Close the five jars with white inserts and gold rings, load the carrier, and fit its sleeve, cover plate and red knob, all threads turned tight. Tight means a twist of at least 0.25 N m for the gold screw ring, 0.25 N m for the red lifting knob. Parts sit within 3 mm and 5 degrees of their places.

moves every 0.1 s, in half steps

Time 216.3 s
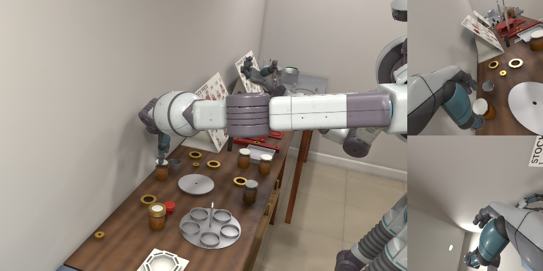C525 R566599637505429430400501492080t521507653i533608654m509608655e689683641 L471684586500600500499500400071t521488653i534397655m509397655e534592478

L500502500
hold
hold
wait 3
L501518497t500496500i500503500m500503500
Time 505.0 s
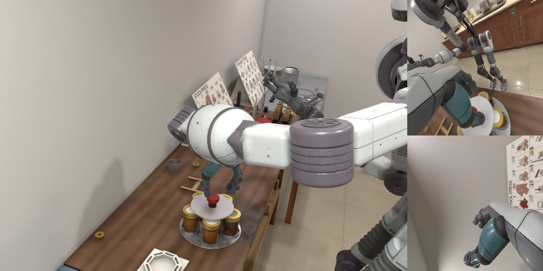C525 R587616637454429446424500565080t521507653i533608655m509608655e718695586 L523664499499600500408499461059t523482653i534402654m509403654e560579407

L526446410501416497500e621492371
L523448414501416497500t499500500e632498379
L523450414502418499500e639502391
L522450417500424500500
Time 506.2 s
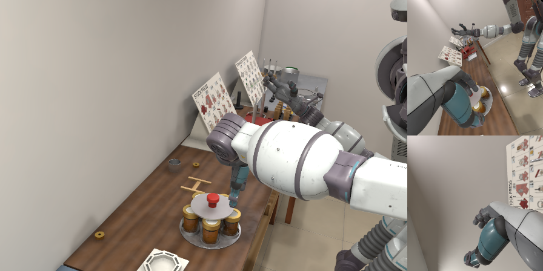C525 R587616637454429446424500565080t521507653i533608655m509608655e718695586 L532646470500600500478500402060t521483653i534402654m509402654e605580372

L500500500
hold
hold
hold
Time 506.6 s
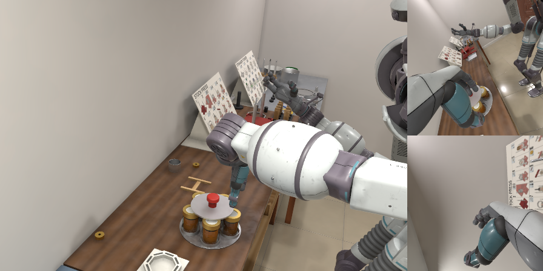C525 R587616637454429446424500565080t521507653i533608655m509608655e718695586 L532646470500600500478500402060t521483653i534402654m509402654e605580372

hold
hold
hold
hold
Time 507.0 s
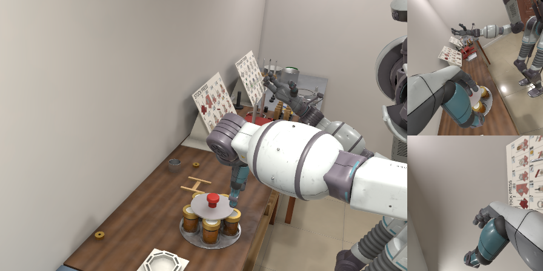C525 R587616637454429446424500565080t521507653i533608655m509608655e718695586 L532646470500600500478500402060t521483653i534402654m509402654e605580372

hold
hold
hold
hold
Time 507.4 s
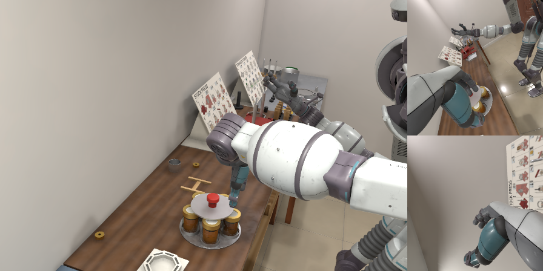C525 R587616637454429446424500565080t521507653i533608655m509608655e718695586 L532646470500600500478500402060t521483653i534402654m509402654e605580372

done
